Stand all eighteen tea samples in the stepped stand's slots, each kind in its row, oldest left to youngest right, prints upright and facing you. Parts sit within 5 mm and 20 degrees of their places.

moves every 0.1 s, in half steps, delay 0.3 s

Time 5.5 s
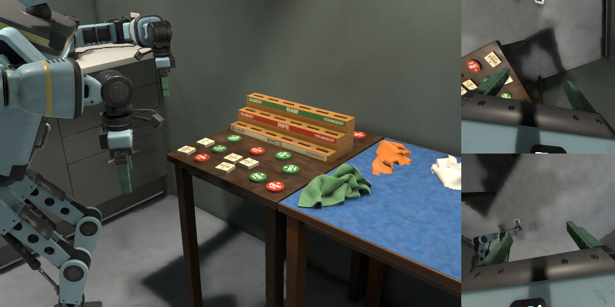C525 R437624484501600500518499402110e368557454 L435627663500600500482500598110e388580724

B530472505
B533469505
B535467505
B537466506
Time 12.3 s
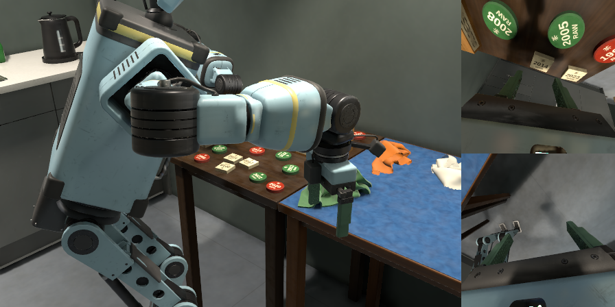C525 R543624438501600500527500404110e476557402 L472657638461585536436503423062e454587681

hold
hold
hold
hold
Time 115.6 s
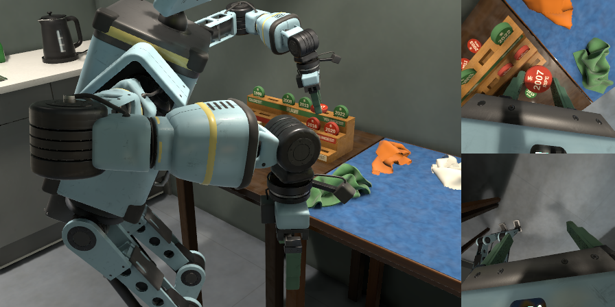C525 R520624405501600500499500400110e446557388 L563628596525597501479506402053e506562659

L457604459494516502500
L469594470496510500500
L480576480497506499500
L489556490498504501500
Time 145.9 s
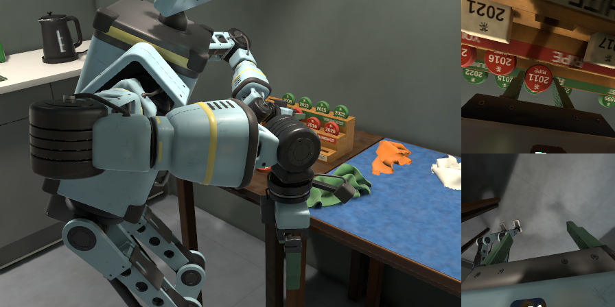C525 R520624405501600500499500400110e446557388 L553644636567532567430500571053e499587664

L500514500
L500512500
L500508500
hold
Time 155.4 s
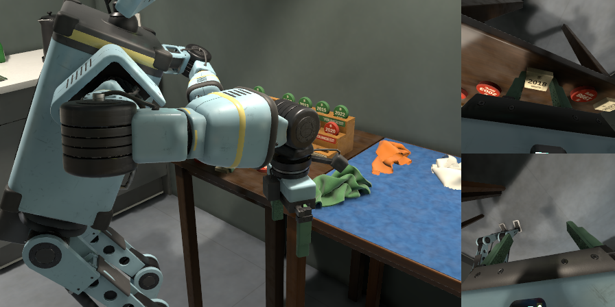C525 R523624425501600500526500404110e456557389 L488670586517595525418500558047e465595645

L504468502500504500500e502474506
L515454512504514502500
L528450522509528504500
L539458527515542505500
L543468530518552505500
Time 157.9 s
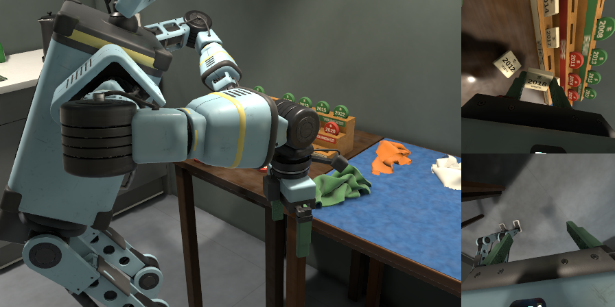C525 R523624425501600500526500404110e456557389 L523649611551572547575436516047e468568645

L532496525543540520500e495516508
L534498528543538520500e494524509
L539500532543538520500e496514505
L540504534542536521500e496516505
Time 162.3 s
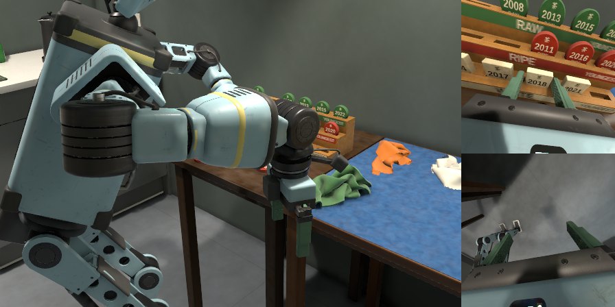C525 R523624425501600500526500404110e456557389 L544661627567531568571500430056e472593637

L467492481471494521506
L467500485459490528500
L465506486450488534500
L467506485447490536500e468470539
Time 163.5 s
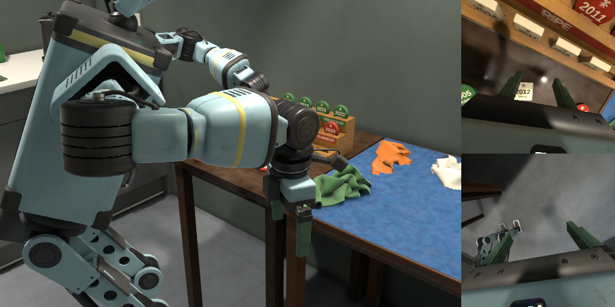C525 R523624425501600500526500404110e456557389 L525660617518597518584494446062e459582654

L471506485464494525500
L477510491473496517500
L484512494481496512500
L491510496
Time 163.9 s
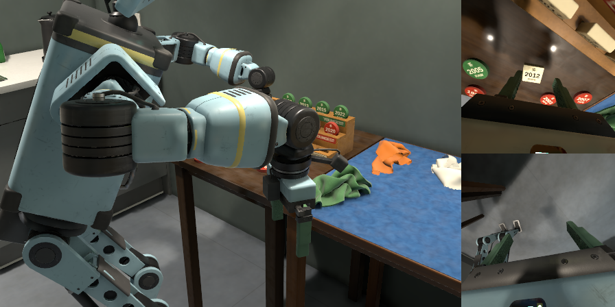C525 R523624425501600500526500404110e456557389 L519660614496599487589498454062e455585656

L496508498498500504500
L499506498
hold
L498500501
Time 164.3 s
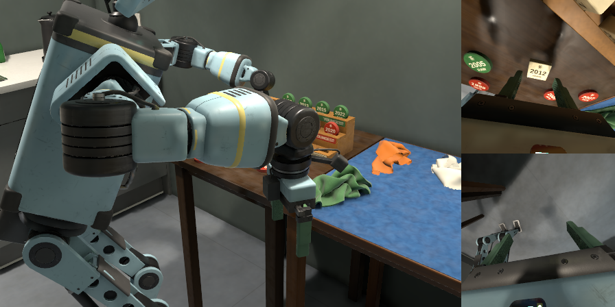C525 R523624425501600500526500404110e456557389 L515662612487595472590500457062e454589657

hold
hold
hold
L501514497
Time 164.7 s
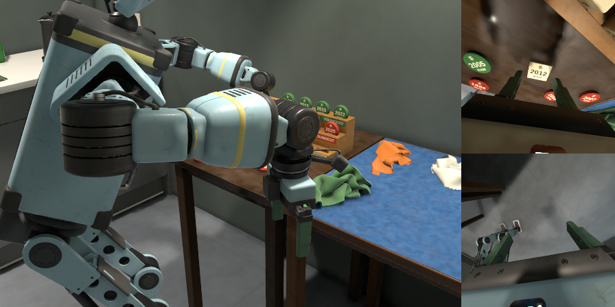C525 R523624425501600500526500404110e456557389 L515663612486595472590501457062e454589657

L501528497498498501500e504508495
L499532498
L500526500
L498518501
L500512500
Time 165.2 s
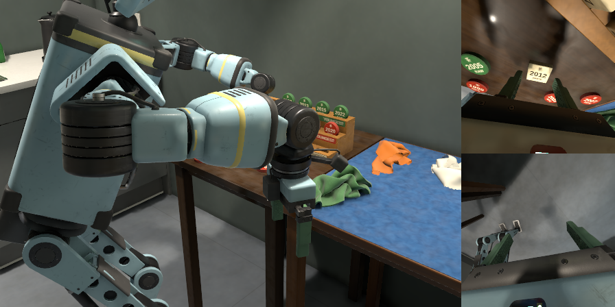C525 R523624425501600500526500404110e456557389 L515666612486595472590501457062e455590656

L500506500
L500504500
L500502500500500500474
L500500500
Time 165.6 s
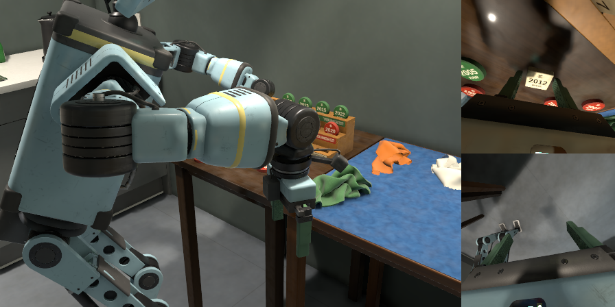C525 R523624425501600500526500404110e456557389 L515670612486595471591501457062e455592655

hold
hold
hold
hold
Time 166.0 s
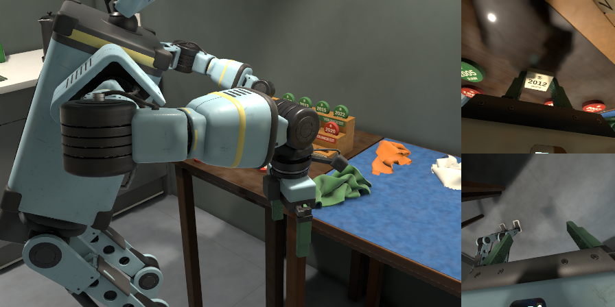C525 R523624425501600500526500404110e456557389 L515670612486595471590501457047e455593655

L500484500
L499468503501500497500
L494452520507502493500
L485444540516504488500
L476448560528506477500e448452540
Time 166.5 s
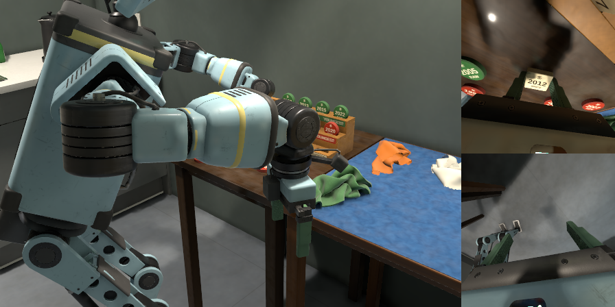C525 R523624425501600500526500404110e456557389 L515668612486595471591500458047e455592655

L471462570539508468500e431456544
L471472573544510465500e429468538
L474478571544510465500e432480531
L480482569546510464500e432490527
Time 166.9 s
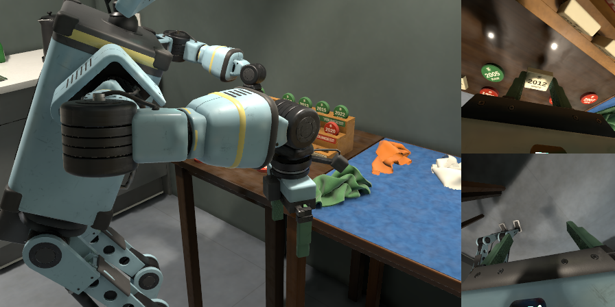C525 R523624425501600500526500404110e456557389 L512658620495598483589496455047e447584662

L482484568545510462500e437494521
L483484570545510462500e435500517
L485484573546510464500
L491484579547510463500
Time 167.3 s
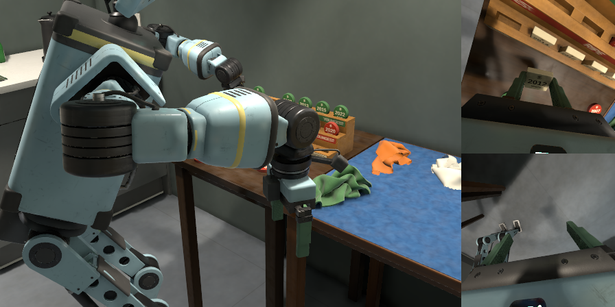C525 R523624425501600500526500404110e456557389 L507653637526595518582488444047e432580669

L493492583544510465500
L497500578536508470500
L502508567527506478500
L507518548516504488500
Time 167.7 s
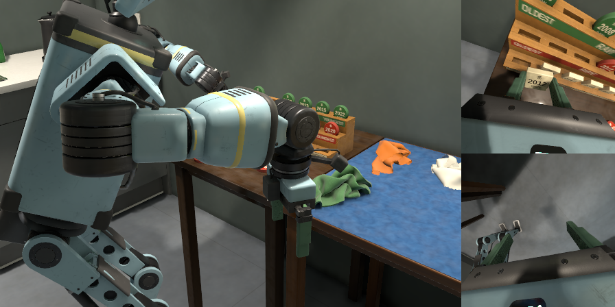C525 R523624425501600500526500404110e456557389 L504650653552573543574486434047e419581672

L507520529507502493500
L505516516
L502510506
L501504502
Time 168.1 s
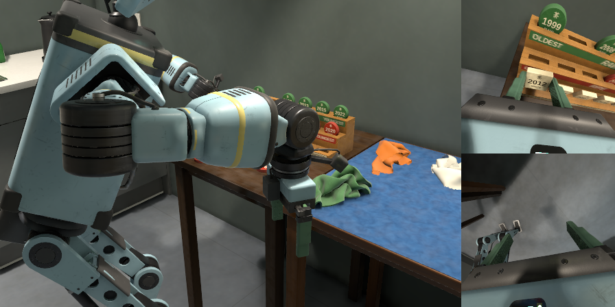C525 R523624425501600500526500404110e456557389 L505652666564557552569487429047e411583673

hold
hold
hold
hold
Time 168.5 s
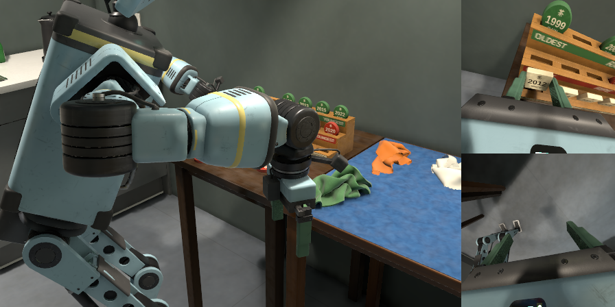C525 R523624425501600500526500404110e456557389 L505654667564557552569487429047e412584673

L502508499502500499500
L503516498503500498500
L502516499
L499512503
L498508504
L499508506503500501500
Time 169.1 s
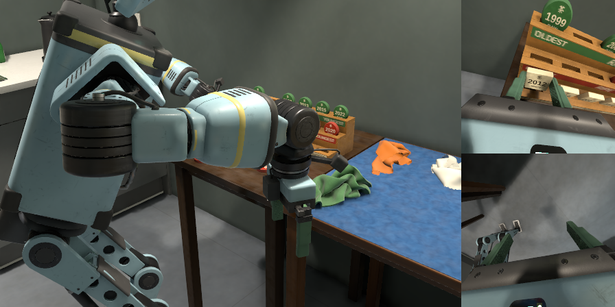C525 R523624425501600500526500404110e456557389 L506656667565555552569487429047e413585673

L498508504511498498500
L499508498519496493500
L500510496525496491500e533520493
L500512496526498493500
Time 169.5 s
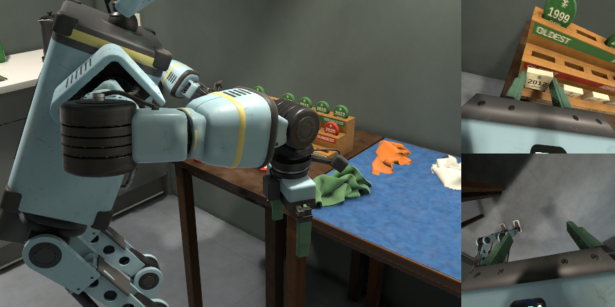C525 R523624425501600500526500404110e456557389 L505658668565555553569488429047e414586672

L501510494523498492500
L501508494521498492500
L500506496513500494500
hold
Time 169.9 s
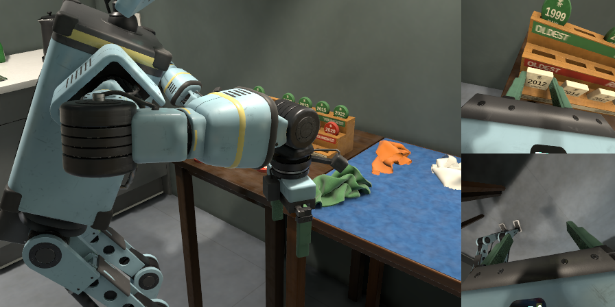C525 R523624425501600500526500404110e456557389 L505660667566541563570496429047e420591671

hold
hold
hold
L502500499500500500510
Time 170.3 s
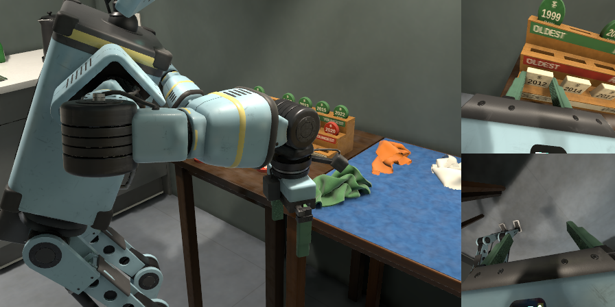C525 R523624425501600500526500404110e456557389 L505661666567532567571500429047e423594669

L502500499500500500509
L500500500
hold
hold
hold
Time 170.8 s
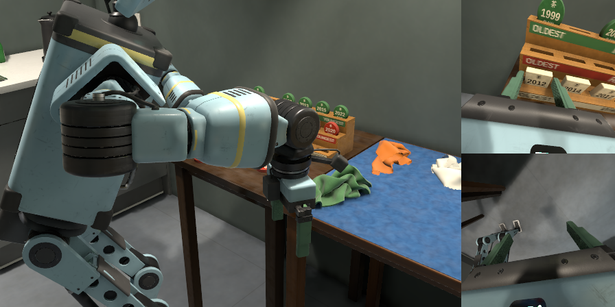C525 R523624425501600500526500404110e456557389 L505661666567532567571500429056e424594669

L493488493
L484476479
L485470455495500503500
L494470428488498508512
L515478405477496517500e550496489
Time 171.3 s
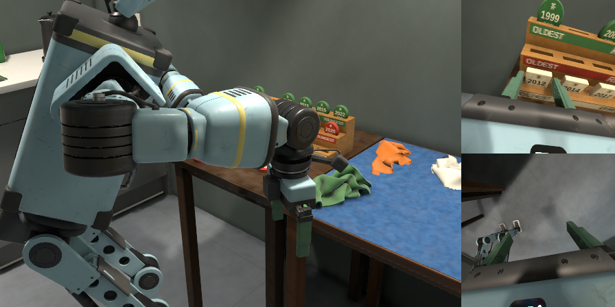C525 R523624425501600500526500404110e456557389 L504659665567532567571500429056e423594670

L532488394466494524500e575494481
L543496397457492530500
L546502404450490534500
L546504412449490535500
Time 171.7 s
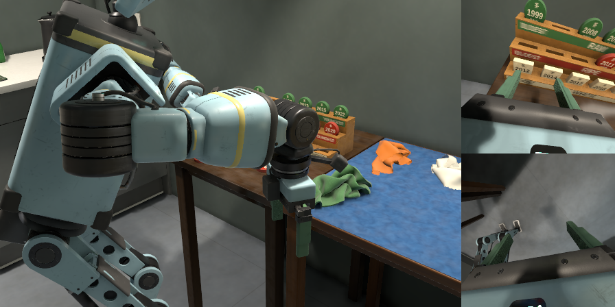C525 R523624425501600500526500404110e456557389 L504654648562546563572497431068e427593669

L546504416447490536500
L547504421447490536500
L547504421447492536500
L548504422447492536500
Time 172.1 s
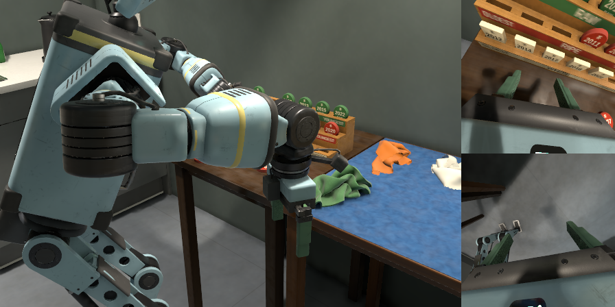C525 R523624425501600500526500404110e456557389 L514654628542579545578493438068e443591663

L549502421447490536500
L553502419446490534500e562510444
L555502418449490532500
L555502422456492528500
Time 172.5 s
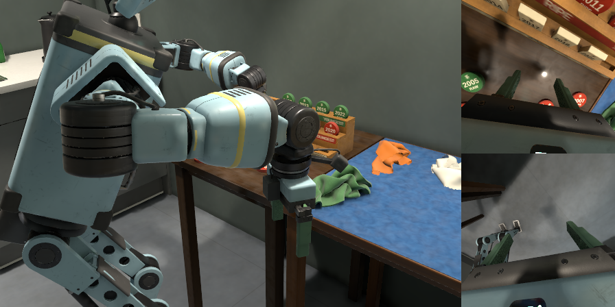C525 R523624425501600500526499404110e456557389 L524655611515598512584493447068e455591655

L553508426464494525500
L553510433469494522500
L550518437476494515500
L542524447485496510500
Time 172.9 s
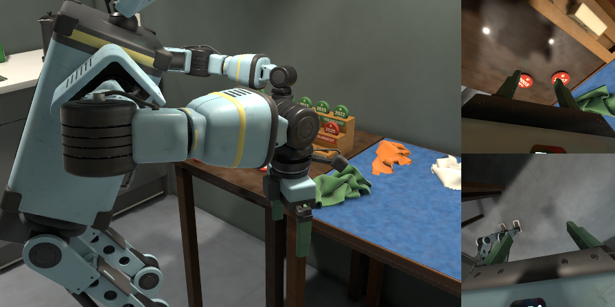C525 R523624425501600500526499404110e456557389 L534655596494598482588496453068e469594641

L527528464492498505500
L514526481
L507518496
L504510500
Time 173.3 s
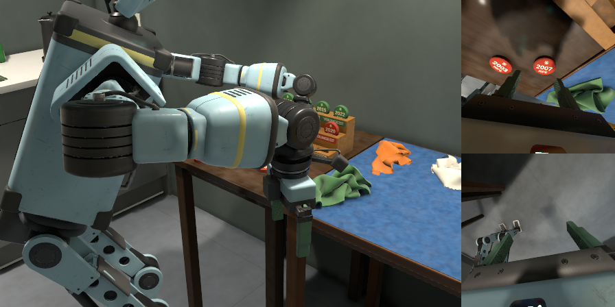C525 R523624425501600500526500404110e456557389 L545659581482591463590500457068e480598621

hold
hold
hold
hold
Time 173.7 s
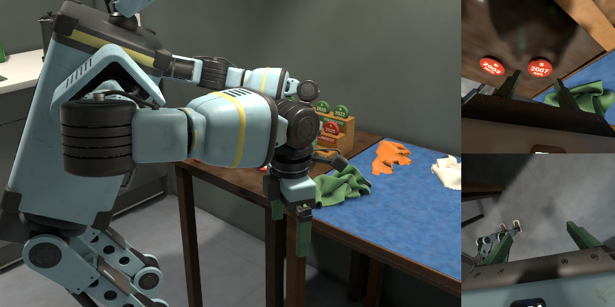C525 R523624425501600500526500404110e456557389 L547662579482591462590500457068e482599615

hold
L499514498498498501500
L499526498
L499530498
L500524500
L500518500
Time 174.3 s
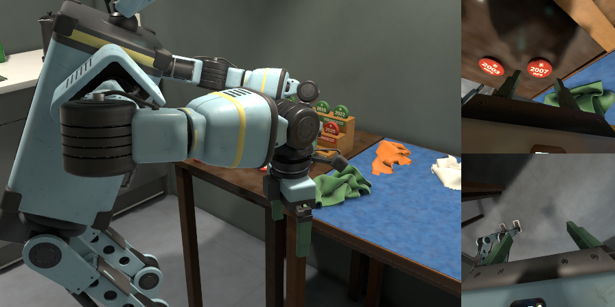C525 R523624425501600500526500404110e456557389 L547663579482591462591500458068e482600614

L500512500
L500508500
hold
hold
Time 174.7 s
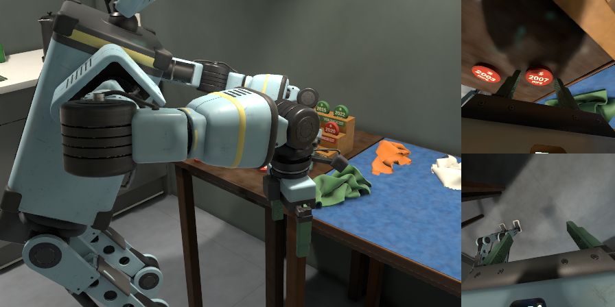C525 R523624425501600500526500404110e456557389 L547669579482590461591500458068e482602611

L500500500500500500474
hold
hold
hold
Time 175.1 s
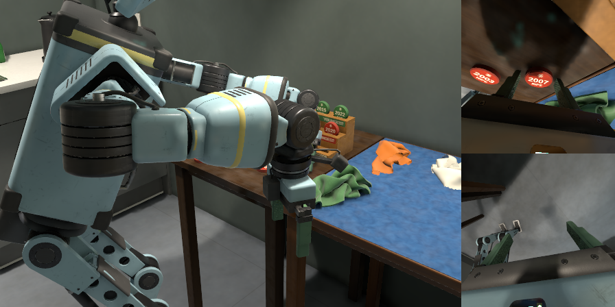C525 R523624425501600500526500404110e456557389 L547670579482590461591500458068e482602610

hold
hold
L500484500
L500466504502500499500
L494450525508502495500e490474559
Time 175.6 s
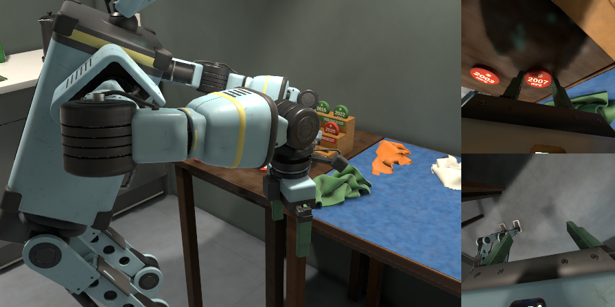C525 R523624425501600500526500404110e456557389 L547670579482590461591500458053e482602610

L488442545515504490500
L482446566526506481500
L479456575536508475500
L478464578543508470500
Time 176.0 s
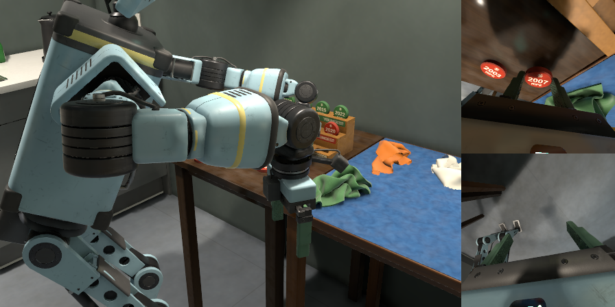C525 R523624425501600500526500404110e456557389 L546662582484593466590500457053e481599617

L482468576548510467500
L483472575550510466500
L485472573551510468500e466464548
L487474572552510467500e469466541
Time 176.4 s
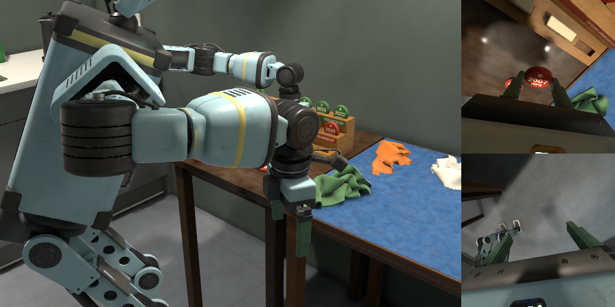C525 R523624425501600500526500404110e456557389 L542653598503600493587494451053e473592636

L488474571551510465500
L489476576551510465500
L493472578551510465500
L494476584551510468500
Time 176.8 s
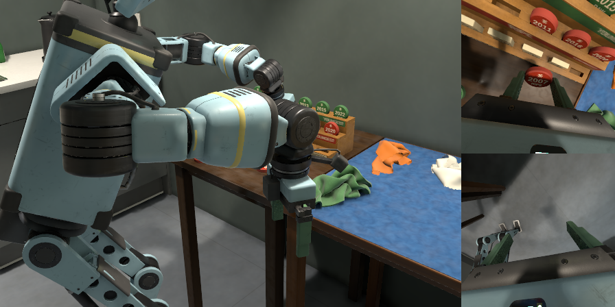C525 R523624425501600500526500404110e456557389 L539647614529591529581492442053e466585648

L496476590550510466500
L499486588541508472500
L503498579531506478500
L508508561520504487500e481504512
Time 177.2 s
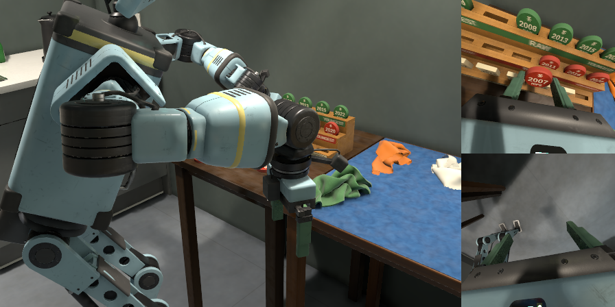C525 R523624425501600500526500404110e456557389 L538642632553565555574495433053e458583655

L509516540510502494500
L506514520
L501514509502500499500
L502506503
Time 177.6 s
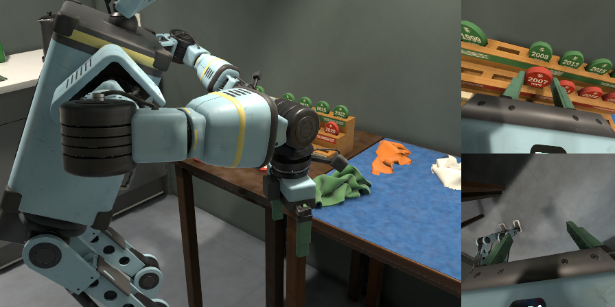C525 R523624425501600500526500404110e456557389 L539642647564544563571499429053e451584659

hold
hold
L499500498
hold
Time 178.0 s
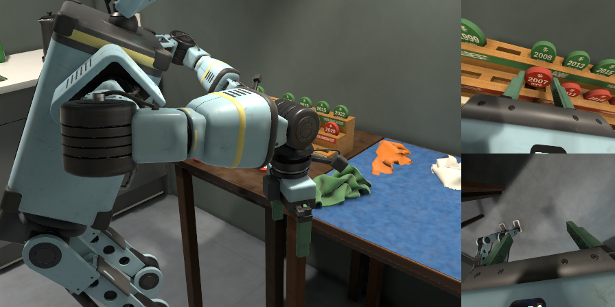C525 R523624425501600500526500404110e456557389 L539644649564543564571499429053e451586659

hold
L502506499
L502512499501500502500
L502514499
L500512500
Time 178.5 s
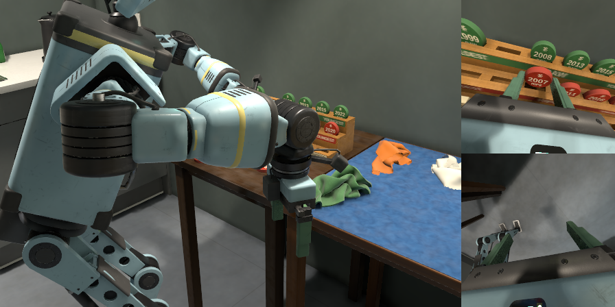C525 R523624425501600500526500404110e456557389 L539644649564543564571499429053e451586659

L500512500
L500514500
L499516498
L499512498
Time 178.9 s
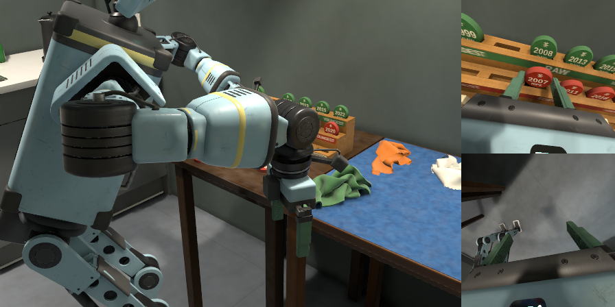C525 R523624425501600500526500404110e456557389 L539647649564543564571500429053e452587659

L499508498
hold
hold
hold
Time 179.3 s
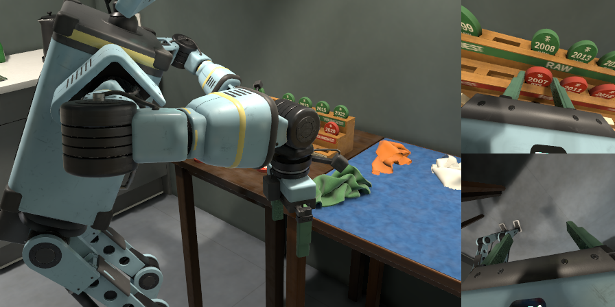C525 R523624425501600500526500404110e456557389 L540649649564543564571499429053e453589658

L500500500500500500510
L500500500500500500509
hold
hold
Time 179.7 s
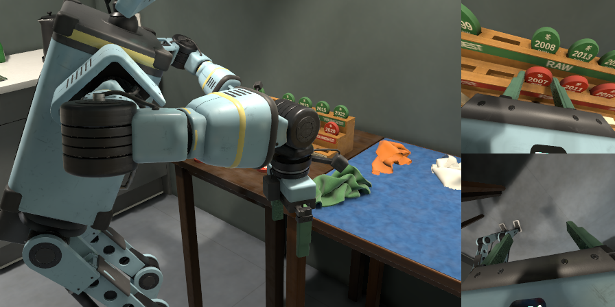C525 R523624425501600500526500404110e456557389 L540650648564543564571499429054e453589658

L500498500
hold
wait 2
L491488494
L480478484
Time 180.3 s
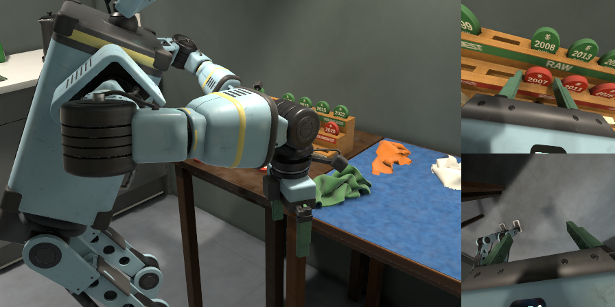C525 R523624425501600500526500404110e456557389 L540650648564543564571499429062e453589658

L464472469496500505500
L445474459490500511506
L426484450479502523500e472472520
L412500444469502534500e467470523
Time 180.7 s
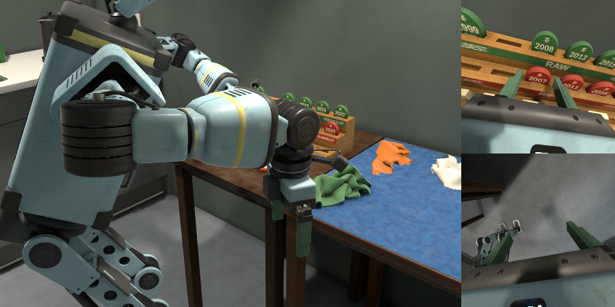C525 R523624425501600500526500404110e456557389 L538647647564543564571499429062e452588659

L412512444464502540500e466476521
L416518449460504542500e464484518
L422516452459504543500e466482517
L423518454458504546500
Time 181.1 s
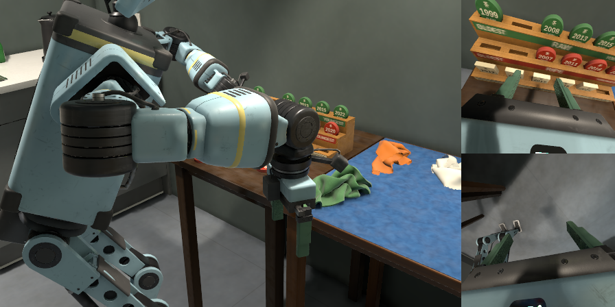C525 R523624425501600500526500404110e456557389 L520644635554565553570501428068e446583663

L425518453458504546500
L425518453458502546500
L422518452458502546500
L420520452458502546500
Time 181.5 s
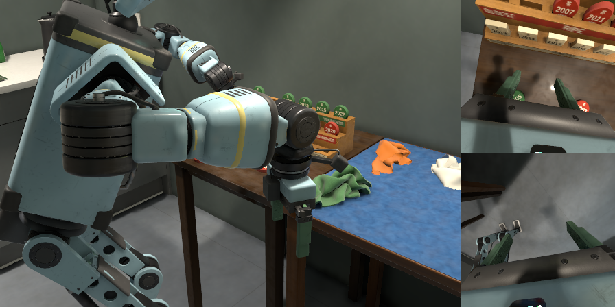C525 R523624425501600500526500404110e456557389 L503648625530591529567502426068e439579667

L414524450459502543500
L412528447462504541500e483510506
L421532453469502534500
L437534464479500523500
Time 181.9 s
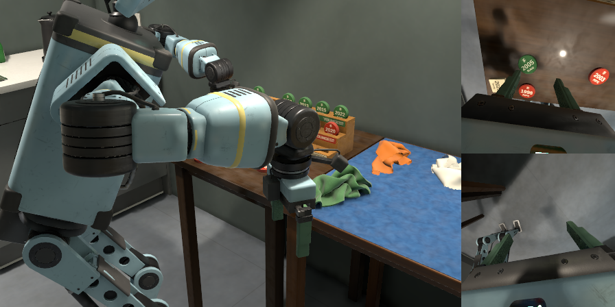C525 R523624425501600500526500404110e456557389 L486652615498600501565502424068e434580669

L459536476487500513500
L478530488
L491520494
L496512498
